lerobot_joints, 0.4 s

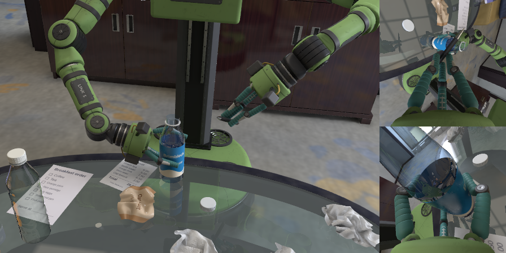R joints 44 32 -87 66 -18 46 -123, 443 5 72, 1 97 -26, 100 -1 0, 85. L joints 82 59 -100 104 -63 41 47, 477 126 222, 12 -69 -71, 31 -66 69, 16. Torso joints 536. Camera 1234 90 666, -84 -7 -54, -11 99 5
{"right_j1.pos": 43.9, "right_j2.pos": 31.9, "right_j3.pos": -86.7, "right_j4.pos": 66.1, "right_j5.pos": -17.9, "right_j6.pos": 46.1, "right_j7.pos": -123.2, "right_grip.pos": 83, "left_j1.pos": 81.6, "left_j2.pos": 59.4, "left_j3.pos": -99.6, "left_j4.pos": 104.4, "left_j5.pos": -62.5, "left_j6.pos": 41.5, "left_j7.pos": 47.4, "left_grip.pos": 16, "t1.pos": 535.5}

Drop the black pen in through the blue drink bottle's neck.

{"right_j1.pos": 43.9, "right_j2.pos": 31.9, "right_j3.pos": -86.7, "right_j4.pos": 66.1, "right_j5.pos": -17.9, "right_j6.pos": 46.1, "right_j7.pos": -123.2, "right_grip.pos": 78, "left_j1.pos": 50.0, "left_j2.pos": 55.4, "left_j3.pos": -70.8, "left_j4.pos": 106.7, "left_j5.pos": -34.1, "left_j6.pos": 31.6, "left_j7.pos": -15.7, "left_grip.pos": 0, "t1.pos": 535.5}
